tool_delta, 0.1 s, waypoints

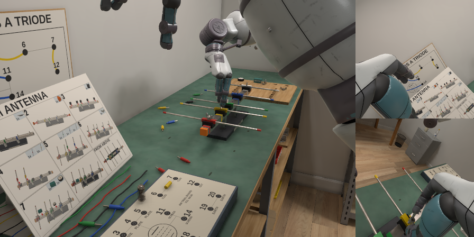R 156 356 1090, 0 100 -3, 3 -3 -100, 16, tips 21 32 153, 23 81 155, 9 56 78. L -71 45 607, -34 91 25, 72 42 -54, 119, tips 21 14 152, 30 -130 154, 6 -130 154. Base. Camera 498, 0 37 93, 100 0 0

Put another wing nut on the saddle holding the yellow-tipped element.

R500500506499500499485t501513497i502488497m500500500 L500499500500500500500t500500500 B500500500
